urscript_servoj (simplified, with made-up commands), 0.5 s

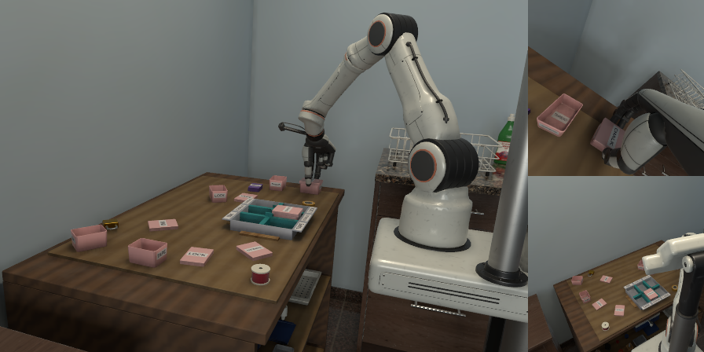R joints 45 30 101 -61 39 76, 464 -522 62, 0 1 -100, -2 -100 -1, 53, tips 21 28 177, 34 103 178, 9 103 177, -14 61 79, -31 59 72. Torso joints 502. Base. Camera 153 1012 459, 30 -92 -25, -95 -32 4
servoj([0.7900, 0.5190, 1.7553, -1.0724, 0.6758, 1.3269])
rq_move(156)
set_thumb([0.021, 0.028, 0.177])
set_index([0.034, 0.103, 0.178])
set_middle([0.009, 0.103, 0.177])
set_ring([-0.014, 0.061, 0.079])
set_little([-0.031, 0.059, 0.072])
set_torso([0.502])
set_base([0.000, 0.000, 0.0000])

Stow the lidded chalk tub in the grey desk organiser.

servoj([0.7906, 0.4743, 1.7444, -1.0200, 0.7183, 1.2353])
rq_move(184)
set_thumb([0.024, 0.062, 0.168])
set_index([0.032, 0.086, 0.174])
set_middle([0.009, 0.088, 0.172])
set_ring([-0.015, 0.061, 0.079])
set_little([-0.030, 0.059, 0.073])
